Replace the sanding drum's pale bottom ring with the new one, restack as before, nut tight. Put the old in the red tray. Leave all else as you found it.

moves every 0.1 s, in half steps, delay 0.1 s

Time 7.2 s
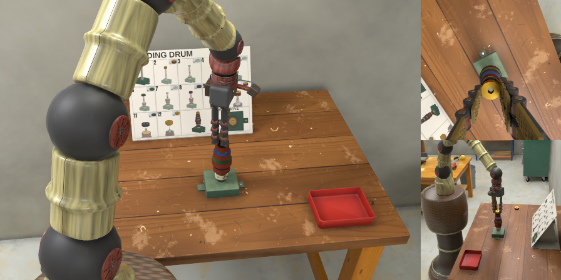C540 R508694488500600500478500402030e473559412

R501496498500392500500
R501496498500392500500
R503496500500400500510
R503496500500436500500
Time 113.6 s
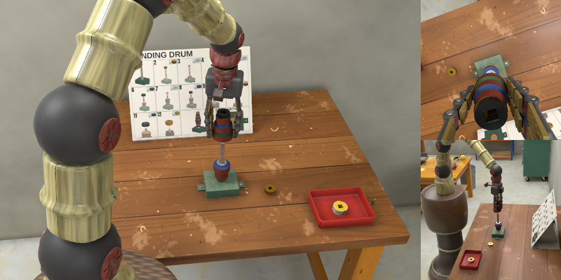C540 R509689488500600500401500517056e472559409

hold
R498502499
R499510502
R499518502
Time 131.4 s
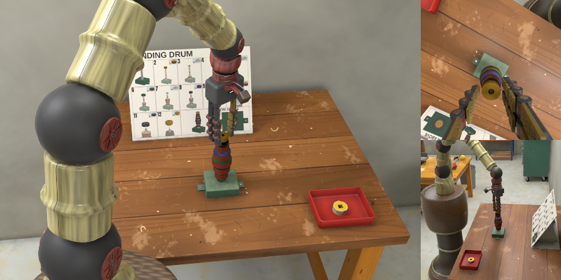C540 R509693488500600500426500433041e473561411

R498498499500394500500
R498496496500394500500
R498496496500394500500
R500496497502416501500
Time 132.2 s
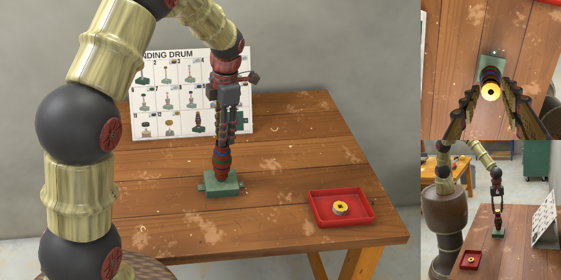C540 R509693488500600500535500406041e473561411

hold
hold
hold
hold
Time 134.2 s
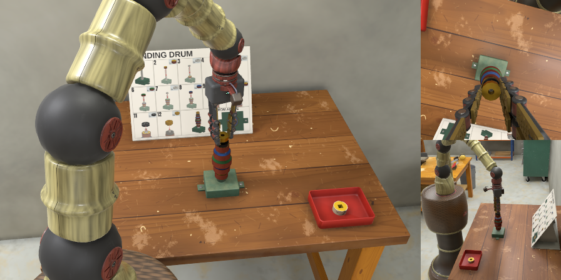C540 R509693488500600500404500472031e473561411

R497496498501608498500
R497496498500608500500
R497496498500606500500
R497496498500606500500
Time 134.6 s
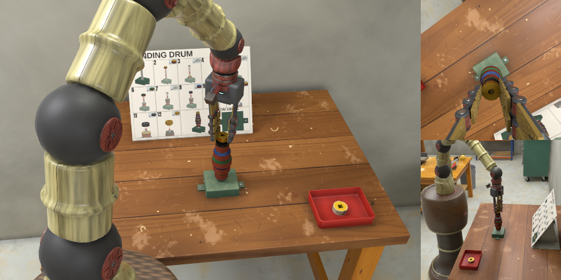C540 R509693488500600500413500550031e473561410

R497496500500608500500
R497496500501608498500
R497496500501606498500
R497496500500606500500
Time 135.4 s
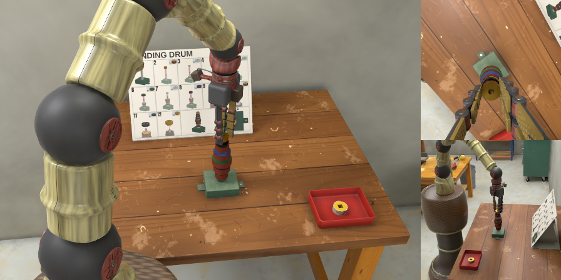C540 R509693488500600500554500584031e473561411

R499496502500606500500
R500496500500608500500
R500496500501608498500
R500496500501582498500
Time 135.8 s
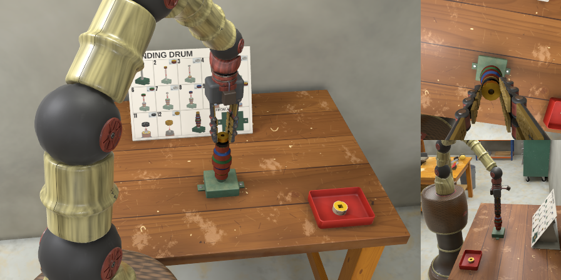C540 R509693488500600500598500520031e473561411

R500496500500540500500
hold
hold
R500496500501500498510
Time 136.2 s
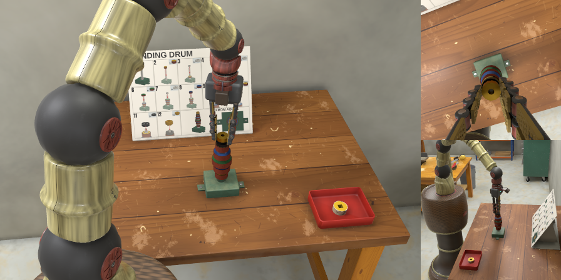C540 R509693488500600499598500482031e473561411

hold
hold
hold
hold
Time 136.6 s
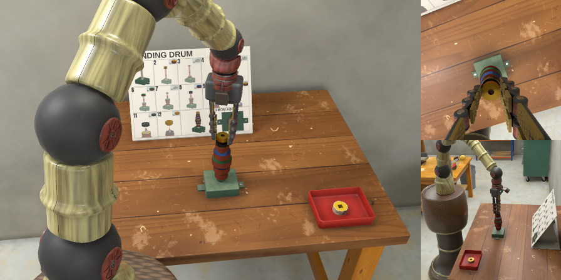C540 R509693488500600500598500482036e473561411

R498496496
R498496496500492500500
R500496497500454500500
R498498499500414500500
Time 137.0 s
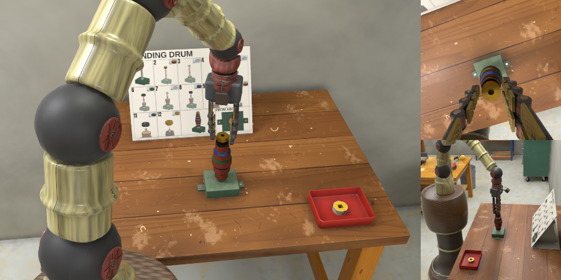C540 R509693488500600500599500484041e473561411

R498498499500396500500
R500496497500394500500
R500496497500394500500
R500496497500394500500
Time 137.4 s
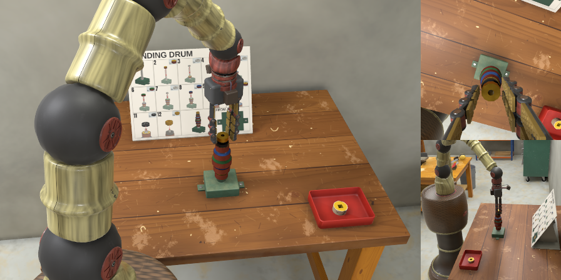C540 R509693488500600500585500553041e473561411

R500496497500394500500
R498496499500392500500
R498498499499392502500
R500498497499394502500
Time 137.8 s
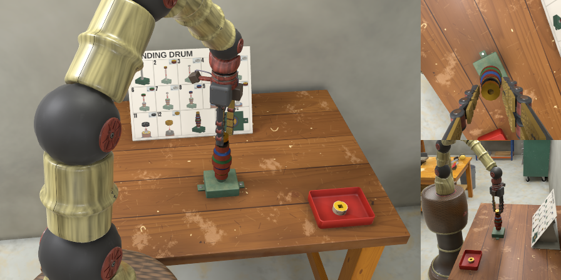C540 R509693488500600500521500598041e473561410

R500496497500394500500
R500496497500394500500
R498496499500394500500
R498498499500394500500
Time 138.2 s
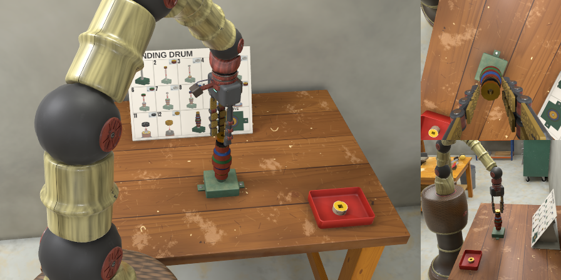C540 R509693488500600500444500583041e473561410

R498498499500392500500
R500496497500392500500
R500496497500394500500
R500496497500394500500
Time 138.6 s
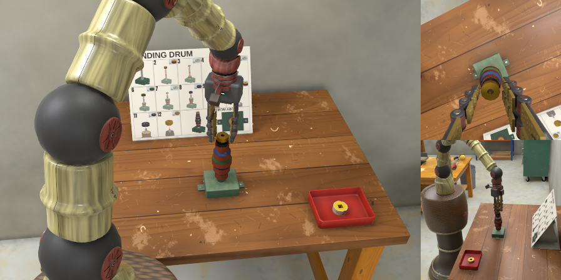C540 R509693488500600500401500517041e473561411

R498498499500394500500
R498496499500394500500
R498496499500392500500
R500496497500392500500
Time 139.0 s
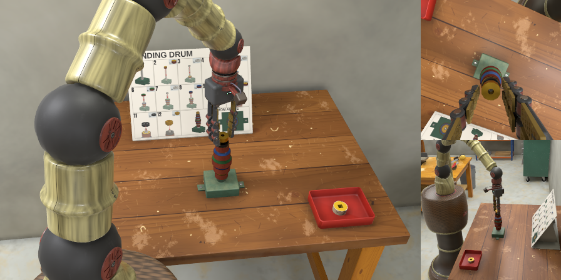C540 R509693488500600500419500441041e473561411

R500498497500394500500
R500498497500394500500
R498496499500394500500
R498496499500400500500
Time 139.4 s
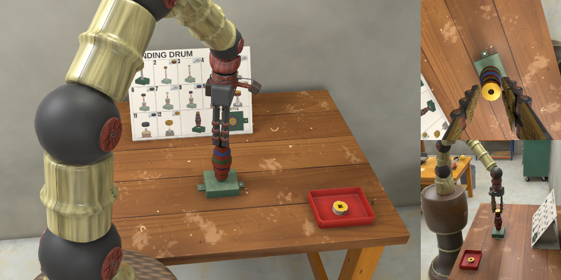C540 R509693488500600500487500401041e473561411

R500496497500438500500
R498496496500478500500
hold
R498498499500500500484
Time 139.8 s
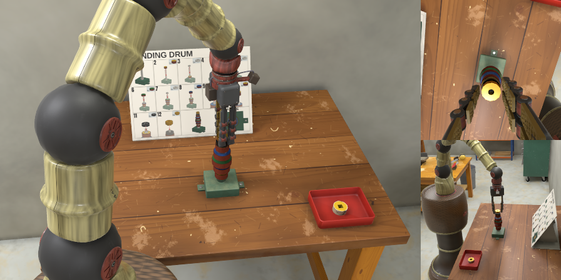C540 R509693488500600500534500406041e473561411

hold
hold
hold
hold
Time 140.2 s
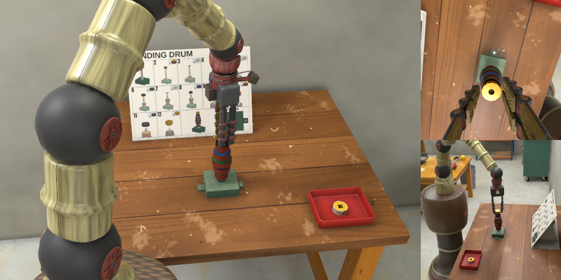C540 R509693488500600500535500406040e473561411

hold
hold
hold
hold
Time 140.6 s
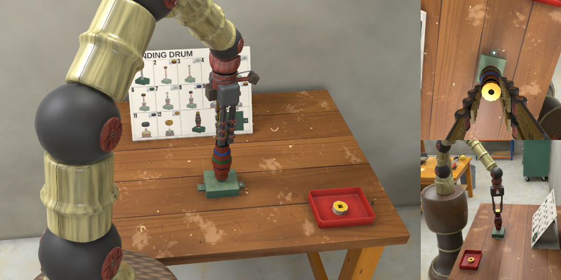C540 R509693488500600500534500406032e473561411

R500496497502500501490
R500496497502508501500
R498496499500546500500
R498496499500586500500
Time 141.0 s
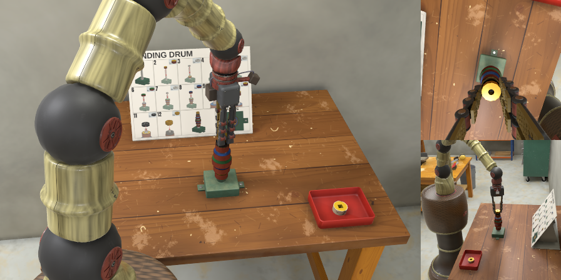C540 R509693488500600500532500405031e473561411

R498496499500604500500
R497496498500606500500
R497496498501606498500
R497496498501606498500
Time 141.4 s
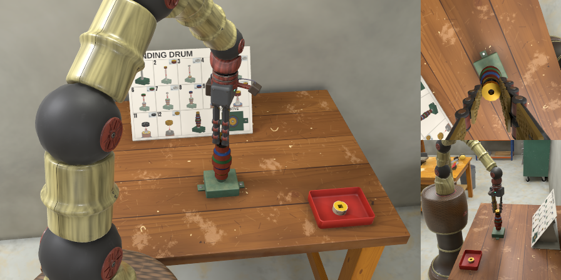C540 R509693488500600500463500407031e473561411

R497496498500606500500
R497496498500608500500
R497496498500608500500
R497496498501606498500
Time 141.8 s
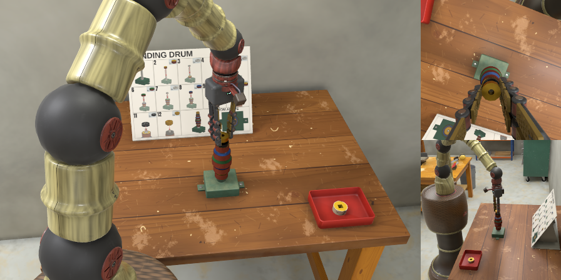C540 R509693488500600500407500463031e473561411

R497496498501606498500
R497496500501608498500
R497496500501608498500
R497496500501606498500
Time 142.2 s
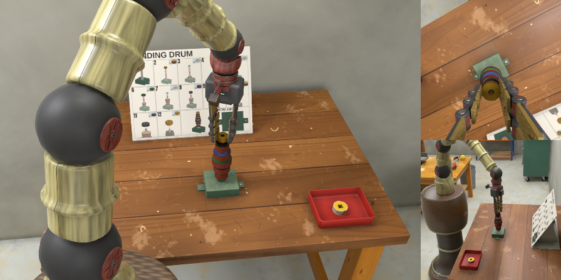C540 R509693488500600500409500541031e473561411

R497496500501606498500
R497496500500608500500
R497496500500608500500
R497496500500606500500
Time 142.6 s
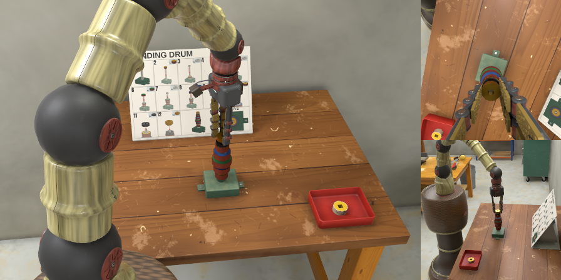C540 R509693488500600500466500594031e473561411

R497496500498606499500
R499496502498606499500
R500496500500608500500
R500496500500608500500
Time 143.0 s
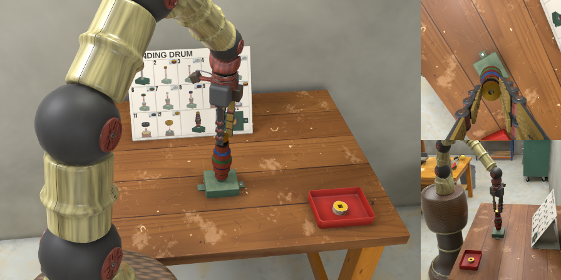C540 R509693488500600500544500590031e473561411

R500496500500606500500
R500496500501606498500
R500496500501608498500
R498496499500600500500
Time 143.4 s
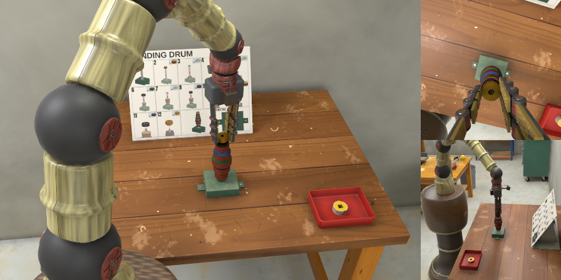C540 R509693488500600500595500530031e473561411

R498496499500562500500
R500496497500522500500
hold
hold
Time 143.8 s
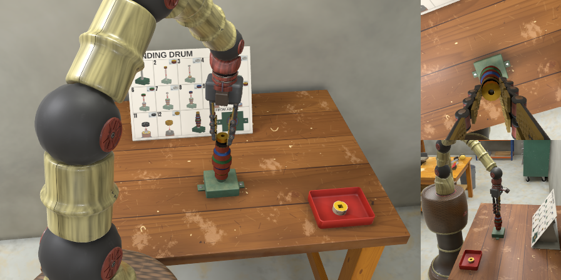C540 R509693488500600500598500482031e473561411

R500496497500500500510
hold
hold
hold
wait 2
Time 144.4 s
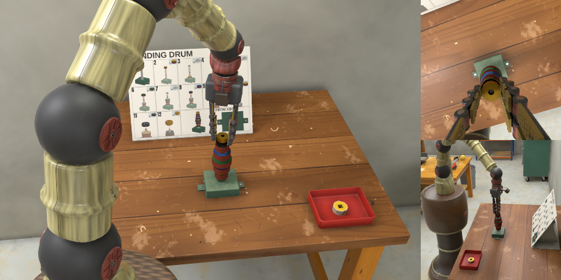C540 R509694488500600500598500482036e473561411

R498496499
hold
R498496499500476500500
R500496497500432500500
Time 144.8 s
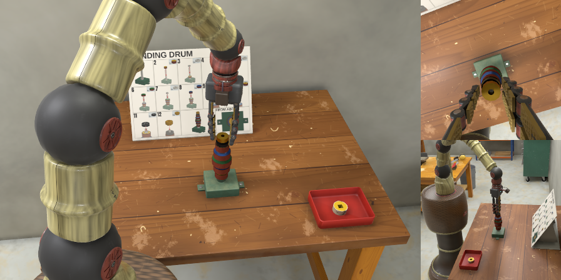C540 R509693488500600500599500484041e473561411

R500496497500404500500
R498498499500394500500
R498498499500394500500
R500496497500394500500
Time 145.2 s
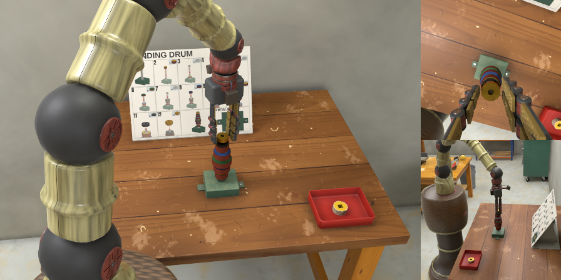C540 R509693488500600500585500553041e473561411

R500496497500392500500
R500496497500392500500
R498498496500394500500
R498496499502394501500
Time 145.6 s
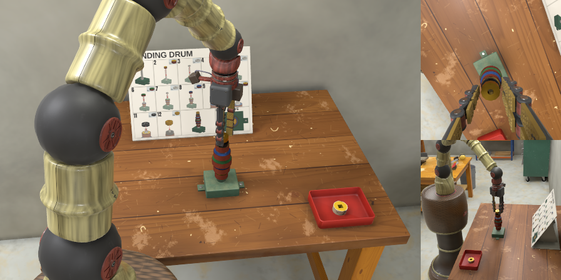C540 R509693488500600500521500598041e473561411

R498496499500394500500
R500496497500394500500
R500498497500392500500
R500496497500392500500
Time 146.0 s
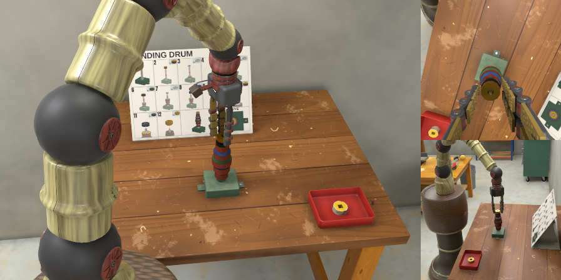C540 R509693488500600500444500583041e473561410

R498496499500394500500
R498496499500394500500
R498498499500394500500
R500498497500394500500
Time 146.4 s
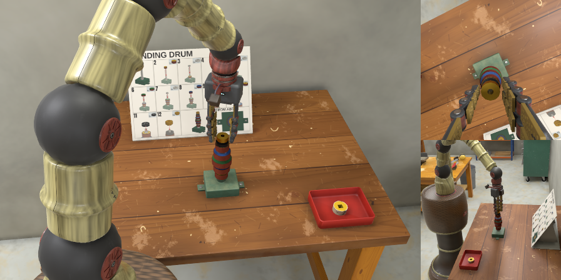C540 R509693488500600500401500517041e473561410

R500496497500394500500
R498496499500392500500
R498496499500392500500
R500498497500394500500
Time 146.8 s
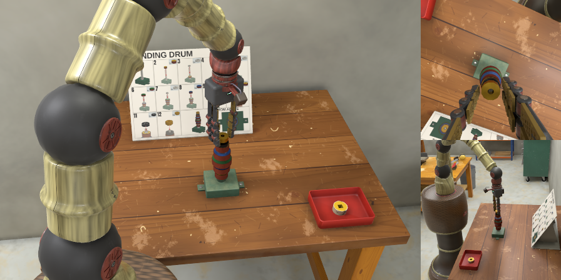C540 R509693488500600500420500440041e473561410

R500496497500394500500
R498496499500394500500
R498496499500394500500
R500498497500394500500
